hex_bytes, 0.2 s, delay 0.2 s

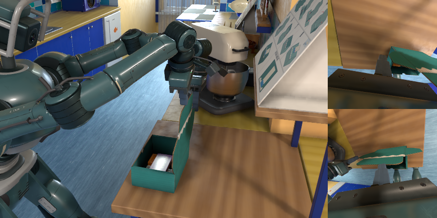R 60 377 863, 9 94 33, -24 34 -91, 0. L 116 496 1072, -4 99 -13, -27 -14 -95, 0. Base. Camera 658, 0 42 91, 100 -1 0

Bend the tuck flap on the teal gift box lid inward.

77780D82E800800800FF3800800800800800800FFE800800800
